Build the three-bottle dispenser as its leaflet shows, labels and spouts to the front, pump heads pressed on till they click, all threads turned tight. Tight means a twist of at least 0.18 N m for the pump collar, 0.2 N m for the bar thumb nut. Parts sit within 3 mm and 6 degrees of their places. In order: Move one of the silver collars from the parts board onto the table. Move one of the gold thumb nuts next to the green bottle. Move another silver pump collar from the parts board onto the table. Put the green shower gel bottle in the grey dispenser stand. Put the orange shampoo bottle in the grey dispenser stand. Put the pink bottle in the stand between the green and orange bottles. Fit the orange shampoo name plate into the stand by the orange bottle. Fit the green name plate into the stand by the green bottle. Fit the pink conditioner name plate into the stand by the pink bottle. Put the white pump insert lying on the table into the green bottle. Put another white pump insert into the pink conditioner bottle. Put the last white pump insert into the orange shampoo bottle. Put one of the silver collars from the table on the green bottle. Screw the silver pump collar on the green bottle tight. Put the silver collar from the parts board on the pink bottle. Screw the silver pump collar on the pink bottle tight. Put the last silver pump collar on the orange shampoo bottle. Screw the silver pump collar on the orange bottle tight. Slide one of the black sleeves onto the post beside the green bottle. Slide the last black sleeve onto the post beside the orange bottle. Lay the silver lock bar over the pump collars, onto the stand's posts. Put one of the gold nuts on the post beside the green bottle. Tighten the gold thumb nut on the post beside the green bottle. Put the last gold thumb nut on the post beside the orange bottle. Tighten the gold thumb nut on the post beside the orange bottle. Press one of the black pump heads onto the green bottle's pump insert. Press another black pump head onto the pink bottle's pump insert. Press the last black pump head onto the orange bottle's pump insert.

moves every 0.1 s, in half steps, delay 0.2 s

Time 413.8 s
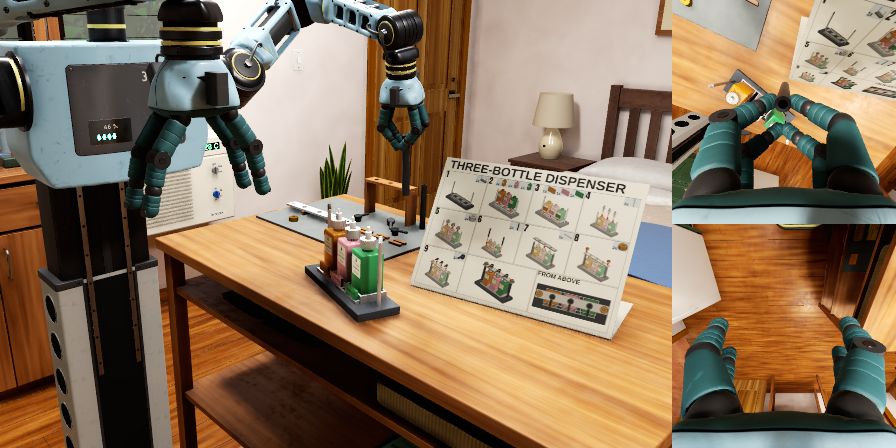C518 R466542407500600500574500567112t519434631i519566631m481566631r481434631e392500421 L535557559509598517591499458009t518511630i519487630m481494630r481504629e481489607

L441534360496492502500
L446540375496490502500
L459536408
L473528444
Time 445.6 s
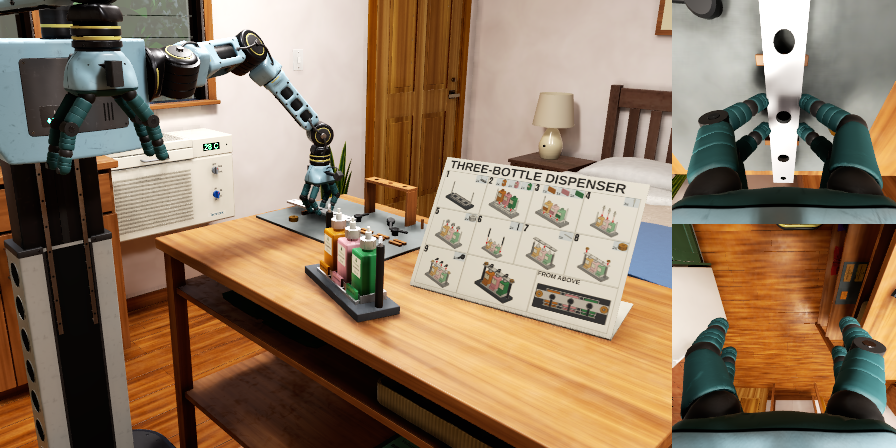C518 R427542451500600500574500567112t519434631i519566631m481566631r481434631e352500465 L490628683500600500426500433028t518521630i519478631m481478631r481522630e441518663

L490376390500510500500
L494376375500510500500
L494380368498510501500
L498386361498510501500
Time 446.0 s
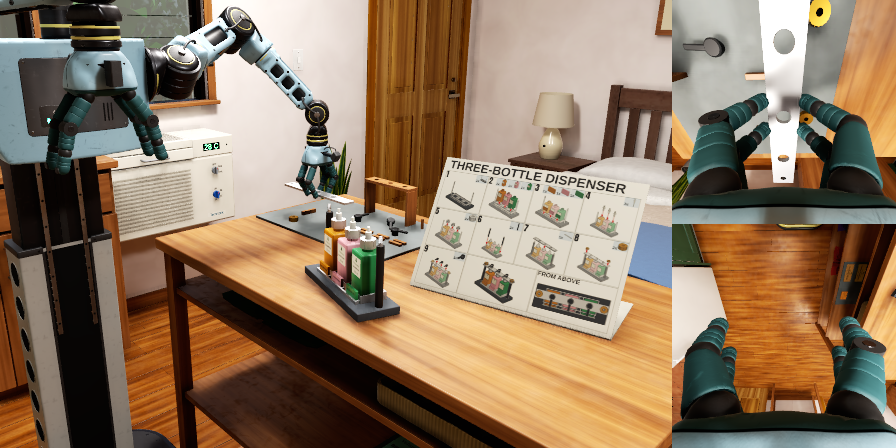C518 R426542451500600500574500567112t519434631i519566631m481566631r481434631e352500465 L489610670501600501423501436028t518521630i519478631m481478631r481522630e434504663

L500394356498510501500
L503402350498510501500
L506412346498510501500e506474481
L509422340498510501500
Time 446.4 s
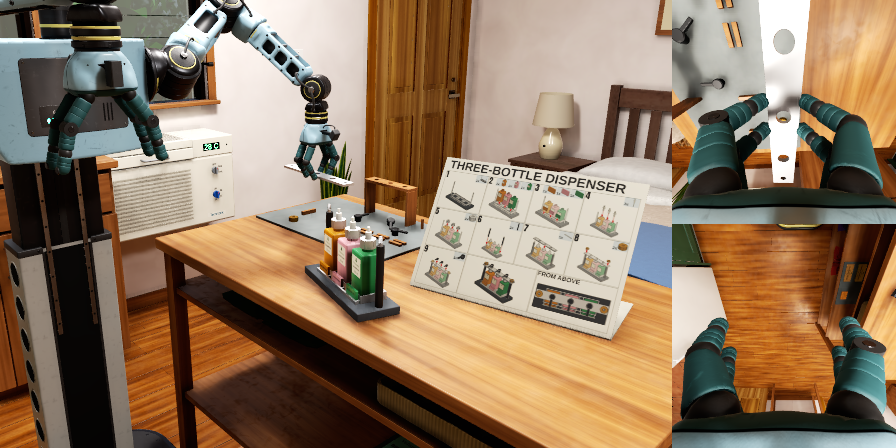C518 R427542451500600500574500567112t519434631i519566631m481566631r481434631e352500465 L489592648501600501420501440028t518521630i519478631m481478631r481522630e429492659

L515432337498510501500
L519444332496508502500
L523456328496508502500
L527470326496510500500
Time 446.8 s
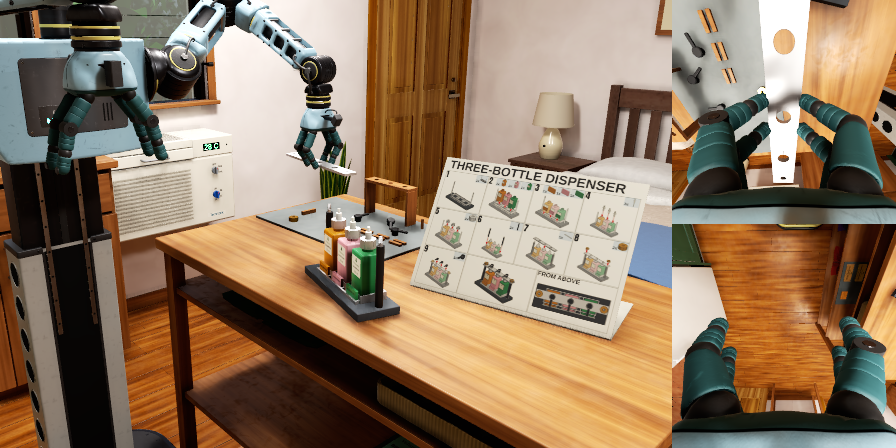C518 R426542451500600500574500567112t519434631i519566631m481566631r481434631e352500465 L491580623501600502417501445028t518521630i519478631m481478631r481522630e431488655

L533486325497510499500
L538502325497510499500
L540516329497512499500
L536524360
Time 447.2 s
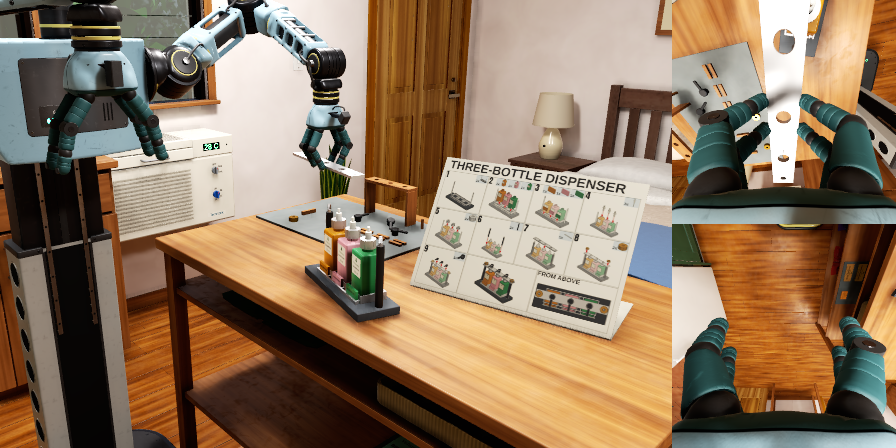C518 R427542451500600500574500567112t519434631i519566631m481566631r481434631e352500465 L497576596500600502414501450028t518521630i519478631m481478631r481522630e447492650

L532528396e579592443
L527528425493500499500e546506436
L521528433495502498500
L523536423496506500500
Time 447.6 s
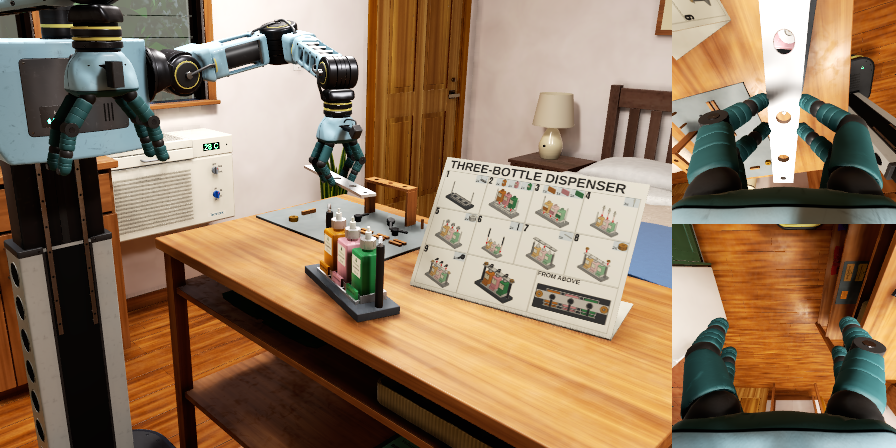C518 R427543451500600500574500567112t519434631i519566631m481566631r481434631e352500465 L503580574500600502411501454028t518521630i519478631m481478631r481522630e466511641

L532552409497508499500
L531558412496508500500
L524550433
L511532460495504498500
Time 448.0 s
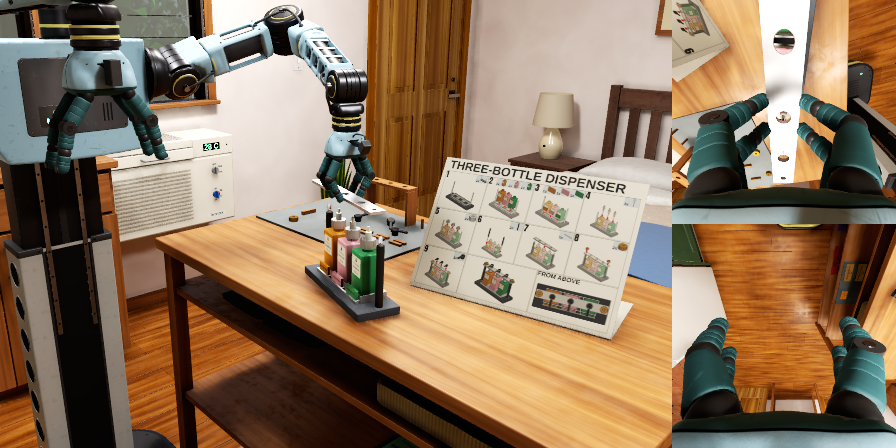C518 R426542451500600500574500567112t519434631i519566631m481566631r481434631e352500465 L507586562500600502410501457028t518521630i519478631m481478631r481522630e472504626

hold
hold
hold
hold
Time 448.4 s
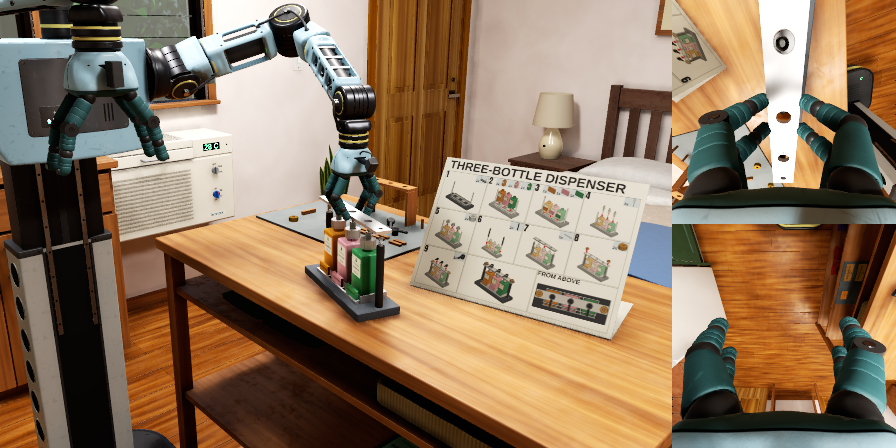C518 R427542451500600500574500567112t519434631i519566631m481566631r481434631e352500465 L510592555500600500409500459028t518521630i519478631m481478631r481522630e475504616

hold
hold
L499498503503500496500
L500498504503500494500t500480493i500533483m500534483
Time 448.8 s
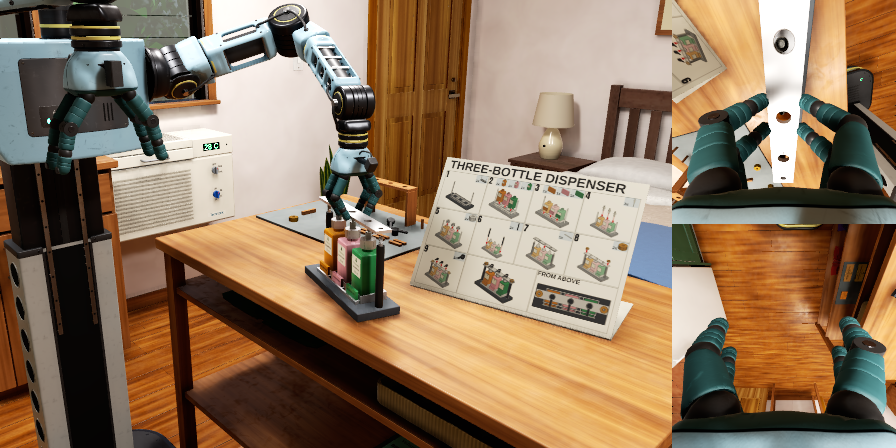C518 R427542451500600500574500567112t519434631i519566631m481566631r481434631e352500465 L510592555500600500409500459028t518521630i519478631m481478631r481522630e475504615

L499500503
L498504501
L498508501
L498510501
